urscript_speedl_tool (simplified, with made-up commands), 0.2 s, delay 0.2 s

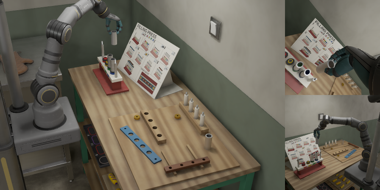R -148 748 1770, -1 100 -1, 90 1 44, 23, tips 13 20 104, 19 56 106, 3 56 105. Base. Camera 1085, 0 54 84, 100 0 0

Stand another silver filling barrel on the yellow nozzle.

speedl(in_tool([0.153, 0.002, 0.186, 0.00, 0.00, 0.00]), a=5)
rq_move(229)
set_thumb([0.000, 0.000, 0.000])
set_index([0.000, 0.000, 0.000])
set_middle([0.000, 0.000, 0.000])
set_base([0.000, 0.000, 0.00])
